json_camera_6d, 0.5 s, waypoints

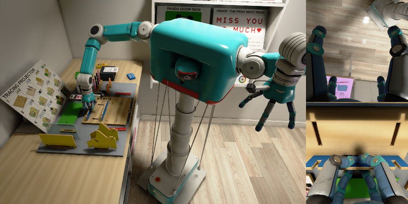R -399 41 1209, -5 78 62, -73 40 -56, 6, tips 0 -8 122, 9 0 122, 0 11 122, -10 0 122. L 352 40 593, -2 77 63, -78 -41 47, 126, tips 0 73 123, 73 0 123, 0 -73 123, -73 0 123. Base. Camera 862, 2 -77 -63
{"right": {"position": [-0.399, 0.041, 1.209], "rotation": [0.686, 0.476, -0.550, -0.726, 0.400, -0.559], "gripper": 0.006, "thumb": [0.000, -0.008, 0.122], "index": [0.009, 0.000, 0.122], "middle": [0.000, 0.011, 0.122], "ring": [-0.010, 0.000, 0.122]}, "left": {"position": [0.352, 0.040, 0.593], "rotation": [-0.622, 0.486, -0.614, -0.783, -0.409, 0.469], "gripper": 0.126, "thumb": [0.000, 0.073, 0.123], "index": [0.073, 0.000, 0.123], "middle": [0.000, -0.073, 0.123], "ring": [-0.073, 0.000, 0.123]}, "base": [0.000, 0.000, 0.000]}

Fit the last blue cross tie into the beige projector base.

{"right": {"position": [-0.398, 0.041, 1.208], "rotation": [0.687, 0.474, -0.551, -0.726, 0.402, -0.558], "gripper": 0.013, "thumb": [0.000, -0.012, 0.122], "index": [0.013, 0.000, 0.122], "middle": [0.000, 0.015, 0.122], "ring": [-0.015, 0.000, 0.122]}, "left": {"position": [0.352, 0.040, 0.593], "rotation": [-0.621, 0.486, -0.615, -0.783, -0.408, 0.469], "gripper": 0.126, "thumb": [0.000, 0.073, 0.123], "index": [0.073, 0.000, 0.123], "middle": [0.000, -0.073, 0.123], "ring": [-0.073, 0.000, 0.123]}, "base": [0.000, 0.000, 0.000]}
